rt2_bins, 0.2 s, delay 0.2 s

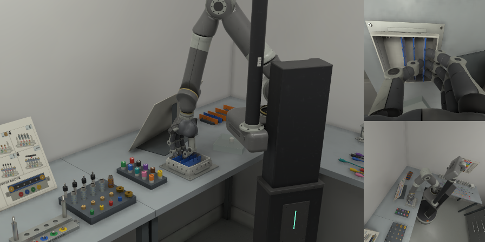R 268 320 54, 10 5 -99, 87 48 11, 0, tips 0 -13 176, 30 10 178, 0 11 178, -30 11 178. Camera -1583 871 976, 89 -26 -37, -28 -96 1

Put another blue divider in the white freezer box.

0 128 128 129 128 128 128 248 128 127 128 128 128 128 128 128 128 128 128 128
